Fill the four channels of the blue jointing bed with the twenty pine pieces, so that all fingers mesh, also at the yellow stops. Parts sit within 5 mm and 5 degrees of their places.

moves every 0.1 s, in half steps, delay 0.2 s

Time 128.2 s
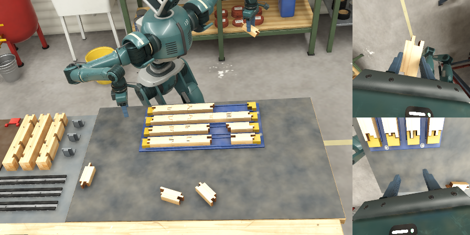C543 R408795586499600500514500401060e348762624 L571795741500600500448500415043e535760804

B488473554
B488475549
B489478544
B491481539
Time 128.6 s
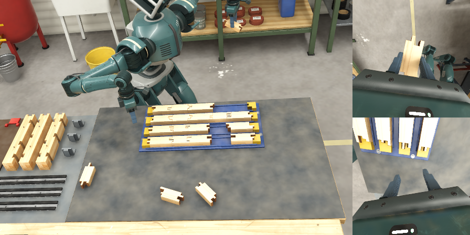C543 R417795575499600500531500405060e350762602 L549795757500600500464500407043e502760812

B493484533
B494487527
B494489521
B496492515
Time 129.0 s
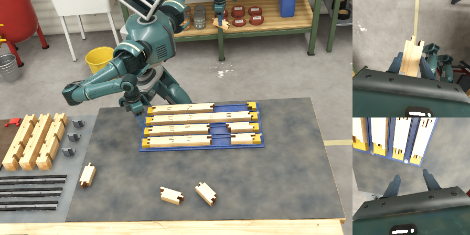C543 R424795568499600500542500409060e354762587 L533795765500600500475500403043e480760814

B498496509
hold
hold
hold
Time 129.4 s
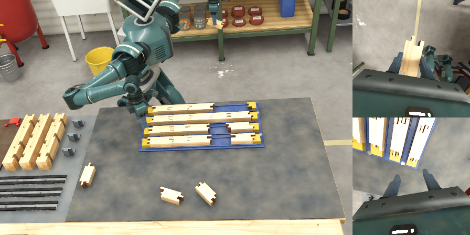C543 R427795566500600500547500412060e356762581 L526795767500600500480500402043e470760814

hold
R467510480500486500500e475484528
R434520458500472500500e452468559
R409524443500464500500e444458574
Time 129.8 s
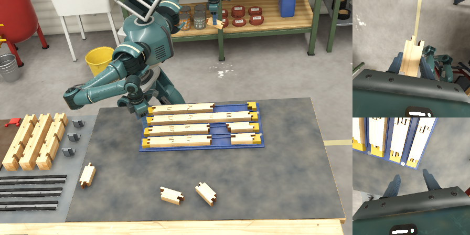C543 R427795566500600500547500412060e356762581 L526795768500600500480500402043e471760814

R400528435500460500500
R398530433498458501500
R396534434498456501500
R394536434500456500500e487508527
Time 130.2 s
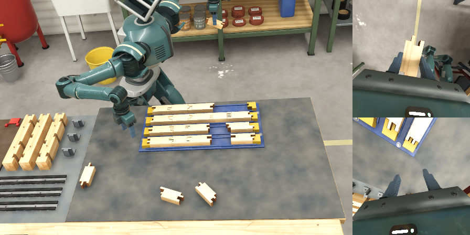C543 R409800555500600500567500426060e346756595 L526795768500600500480500402043e471760814

R397538436501456502500e490514517
R397540436499456502500e497512505
R399542435500456500500e501510496
R411542442500462500500e505512488
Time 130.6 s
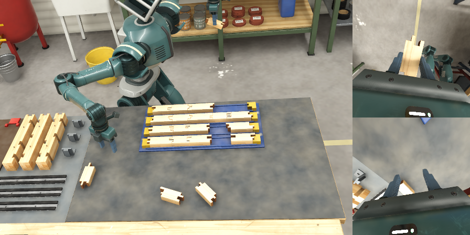C543 R386808540500600500587500451060e342757602 L526795768500600500480500402043e471760814

R426542450498468501500
R448540465499476502500
R471532479501484502500
R488520489
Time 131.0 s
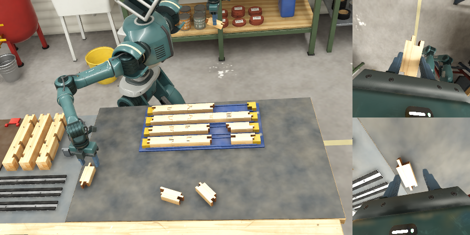C543 R366817528501600500597499478060e343759600 L526795768500600500480500402043e470760814

hold
R502500499
hold
hold
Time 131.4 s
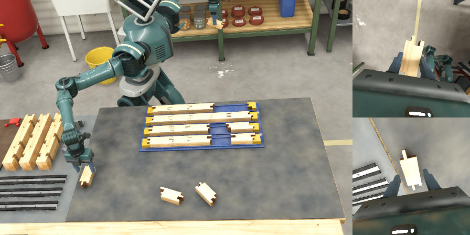C543 R362822525500600501599500485060e344760598 L526795768500600500480500402043e470760814

hold
R501506498
R501516498
R501530498
R500538500
R500530500
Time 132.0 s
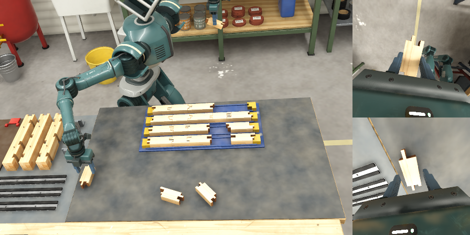C543 R362823525500600501599500484060e344760598 L526795768500600500480500402043e470760814

R500516500498500499460e499512502
R500506500498500499460
R500500500500500500460
R500500500500500500460
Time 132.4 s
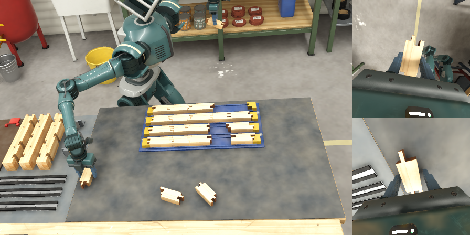C543 R362829525500600500599500484054e345762597 L526795768500600500480500402043e470760814

R500500500500500500490
R500500500500500500490
R500494500500500500490
R500470500
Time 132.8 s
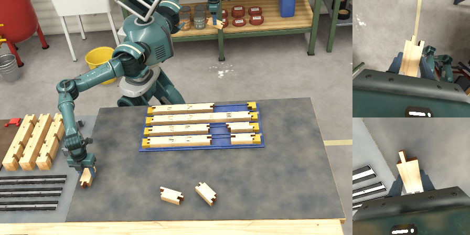C543 R362830525500600500599500484044e345763598 L526795768500600500480500402043e471760814

R505446503
R534444509500508500500e499488498
R568456514500520500500e501494496
R597468520500528500500e509492487
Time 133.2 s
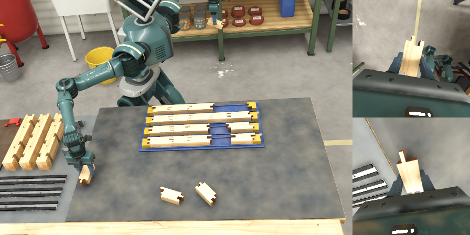C543 R362823525500600500599500484044e344760598 L526795768500600500480500402043e471760814

R615476526502532499500e512494478
R622482528502534499500e520500467
R625486529501536498500
R622488528499536498500
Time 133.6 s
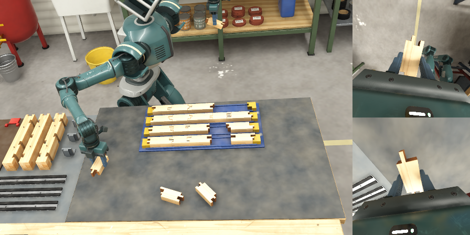C543 R382816529500600500594500466044e346759596 L526795768500600500480500402043e471760814

R624490527499534498500
R627492529502534499500e550504440
R625492529502536499500
R624492527499536498500
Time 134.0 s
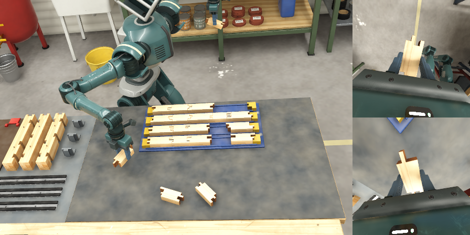C543 R409813535500600500582500443044e352758586 L526795768500600500480500402043e470760814

R620494528499536498500
R623496530499536498500
R623496530502536499500
R624496527502536499500
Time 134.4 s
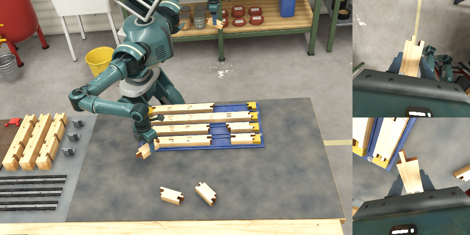C543 R436811542500600500564500423044e367759572 L526795768500600500480500402043e471760814

R622496528499536498500
R625496529499536498500e611502465
R622498528499534498500e615498474
R622498528499534498500e616500484
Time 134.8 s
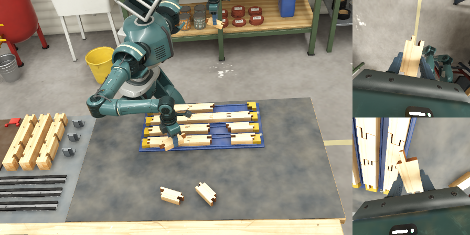C543 R463811548500600500541501409044e389760560 L526795768500600500480500402043e471760814

R622500528500536500500e619500494
R625500529500536500500e622498505
R618502529499534498500
R600504524499528498500
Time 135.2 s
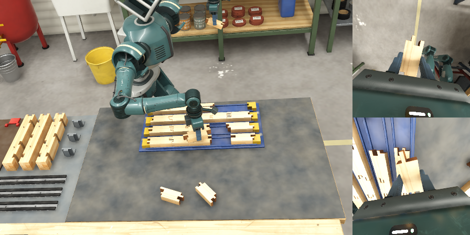C543 R490810554500600500516501401044e415760557 L526795768500600500480500402043e471760814

R571510515499520498500
R537522506499510498500
R511530501
R500526500500500500500
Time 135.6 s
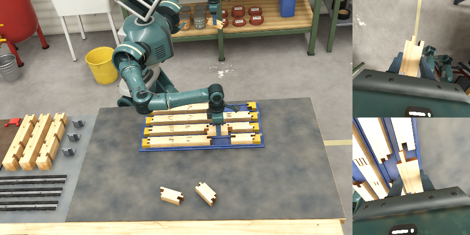C543 R512812559500600500495500400044e437760560 L526795768500600500480500402043e471760814

R500516500
R500506500
hold
hold
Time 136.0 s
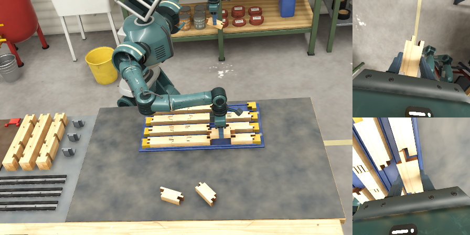C543 R514817559500600500493500400044e438762561 L526795768500600500480500402043e471760814

R499510496
R498520494500502500500
R499530496
R499534498
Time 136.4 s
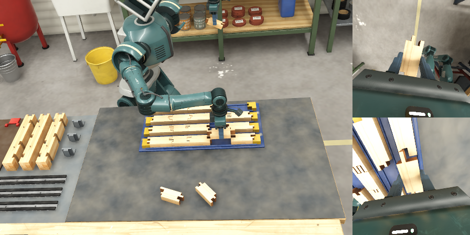C543 R513818559500600500493500400044e438763561 L526795768500600500480500402043e471760814

R500534500
R500532500
R500522500
R500514500500500500516
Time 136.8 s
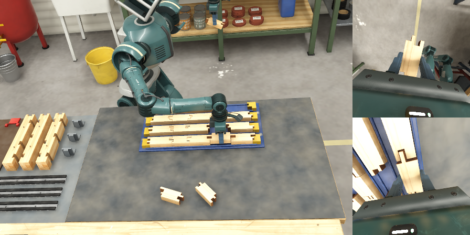C543 R513825558500600500492500400044e438765561 L526795768500600500480500402043e471760814

R500512500
hold
hold
R501502504
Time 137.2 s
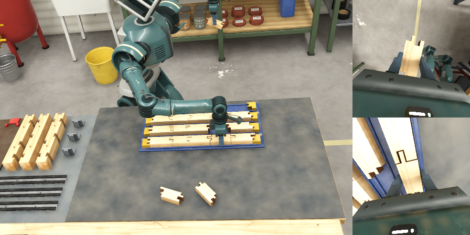C543 R513828558500600500492500400053e438767561 L526795768500600500480500402043e471760814

R501480504
R499452496499502498500
R492442473500512494500
R489448445499524488500
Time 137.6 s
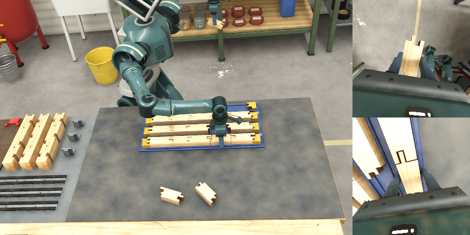C543 R513827558500600500493500400060e438766561 L526795768500600500480500402043e471760814

R482464414498536484500
R478478394495544481500
R474490385492546479500
R471496382490544480500
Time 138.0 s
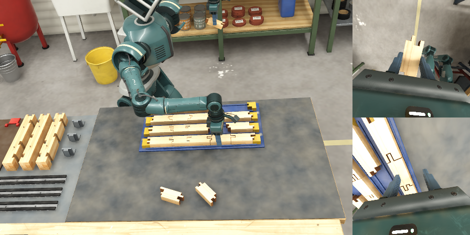C543 R511816547508600498476500403060e432763559 L526795768500600500480500402043e471760814

R467502383491540482500
R465506385489538484500e478496496
R461510384488538487500
R460512389488538487500
